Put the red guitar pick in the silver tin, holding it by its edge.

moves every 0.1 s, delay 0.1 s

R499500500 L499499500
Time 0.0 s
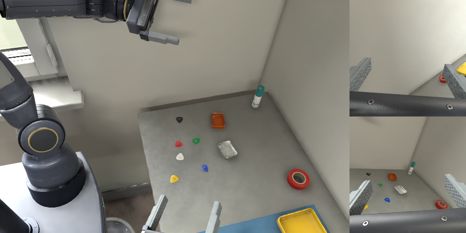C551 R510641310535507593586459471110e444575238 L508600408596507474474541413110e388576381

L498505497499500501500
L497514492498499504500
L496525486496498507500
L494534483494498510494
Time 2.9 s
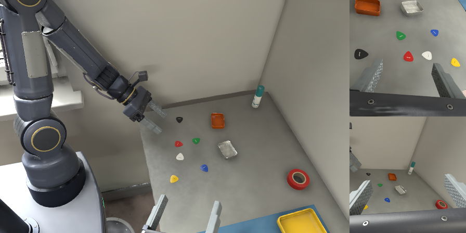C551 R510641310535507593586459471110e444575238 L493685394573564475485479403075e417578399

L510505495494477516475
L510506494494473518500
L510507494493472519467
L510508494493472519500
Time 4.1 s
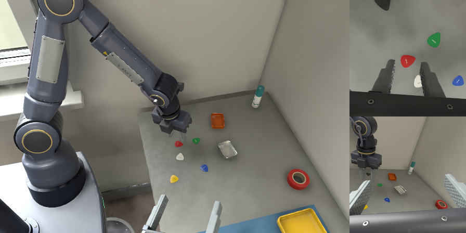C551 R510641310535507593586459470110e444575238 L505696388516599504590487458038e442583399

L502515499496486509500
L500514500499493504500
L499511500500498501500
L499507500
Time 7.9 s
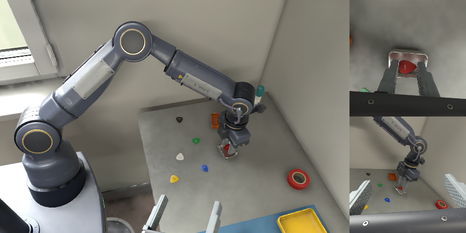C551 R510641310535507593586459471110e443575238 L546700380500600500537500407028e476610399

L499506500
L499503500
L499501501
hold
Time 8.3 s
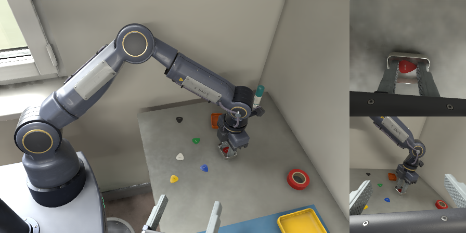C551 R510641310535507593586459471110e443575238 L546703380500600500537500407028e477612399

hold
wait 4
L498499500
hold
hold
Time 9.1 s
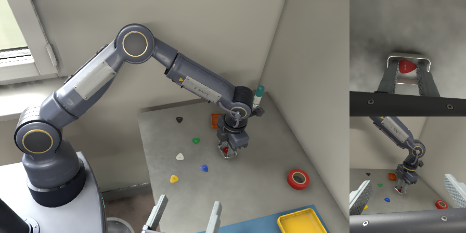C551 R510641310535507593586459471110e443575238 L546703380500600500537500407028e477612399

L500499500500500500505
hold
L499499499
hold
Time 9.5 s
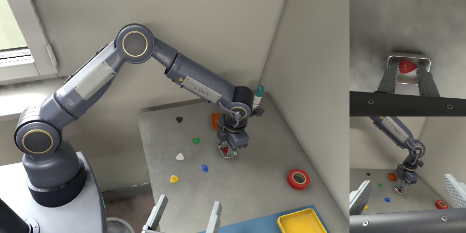C551 R510641310535507593586459471110e443575238 L546703380500600500537500407028e477612399

L499499500
L499494500
L499486500
L499477500501500497500
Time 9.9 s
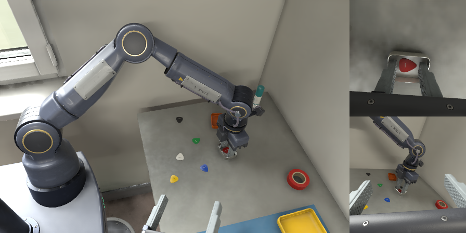C551 R510641310535507593586459471110e443575238 L546702380500600500537500407033e477611399

L498471500501500492500
L494468499502500487500
L490466499502500484500
L484468498502500483500
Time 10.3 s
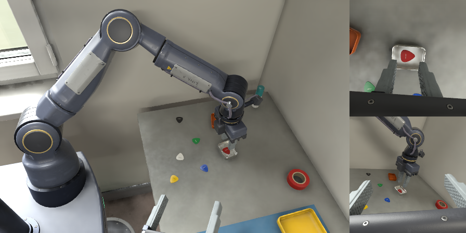C551 R510641310535507593586459471110e443575238 L545690380513599502537497407033e470603400

L478472498502500482500
L472478497502500482500
L468481496502500482500
L469486496502500483500
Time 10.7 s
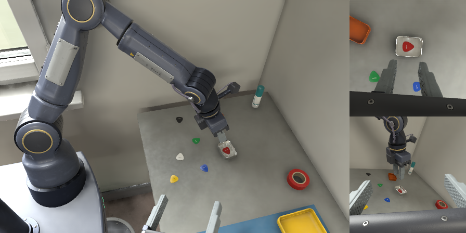C551 R510641310535507593586459471110e443575238 L537680379535594504535491407033e451588401

L472490496502500485500
L477494497501500489500
L484496498501500493500
L490498499500500496500
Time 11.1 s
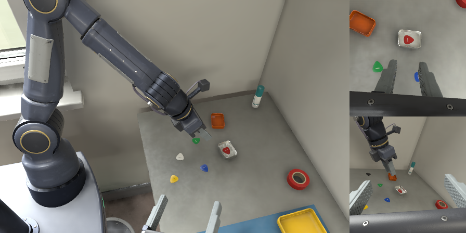C551 R510641310535507593586459471110e444575238 L526676378554584507533486407033e436580397

hold
hold
hold
hold
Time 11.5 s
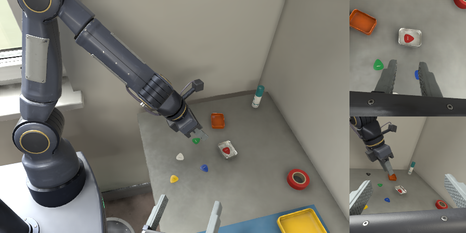C551 R510641310535507593586459471110e444575238 L524675377557582507532485407033e433579396

hold
hold
hold
hold
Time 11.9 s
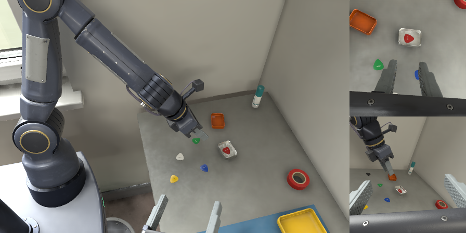C551 R510641310535507593586459471110e444575238 L524675377557582507532485407033e433579396

hold
hold
hold
hold
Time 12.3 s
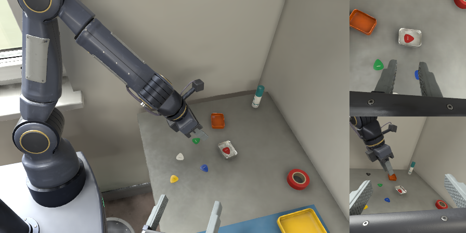C551 R510641310535507593586459471110e444575238 L524675377557582507532485407033e433579396

done
